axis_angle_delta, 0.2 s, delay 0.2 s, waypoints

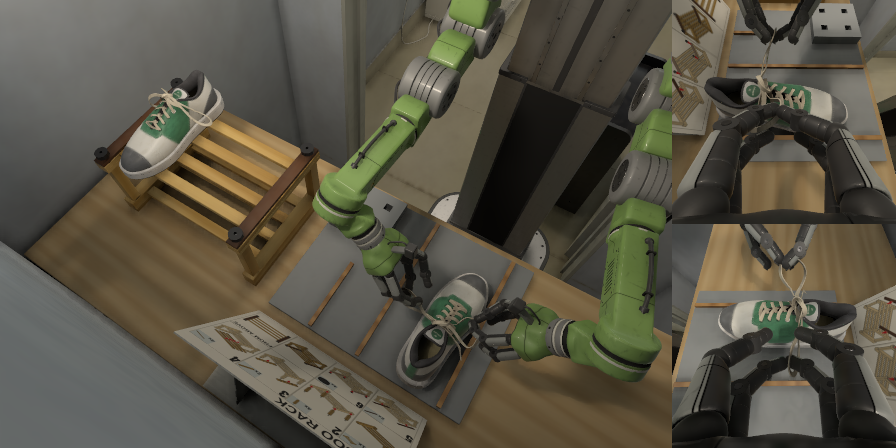R 526 -43 141, 1 67 -74, 100 1 2, 23, tips 18 -20 147, 18 19 147, -18 8 145, -18 -3 141. L 519 98 140, -1 -67 -74, -100 2 0, 0, tips 18 -1 141, 18 -12 147, -18 -19 146, -18 20 147. Base. Camera 880 50 1024, -39 -30 -87, -55 84 -4

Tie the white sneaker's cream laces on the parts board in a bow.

right position: 0.1 0.0 0.0; rotation: -0.33 0.39 0.86 0.3; gripper: 2.3; thumb: 0.0 0.0 0.0; index: 0.0 0.0 0.0; middle: 0.0 -1.1 -0.5; ring: 0.0 0.4 -0.2
left position: 1.4 0.9 -1.2; rotation: -0.99 0.04 -0.09 9.6; thumb: 0.1 -0.3 -0.2; index: 0.0 1.5 -0.8; middle: 0.0 0.0 0.0; ring: 0.0 0.0 0.1
base: 0.0 0.0 0.0
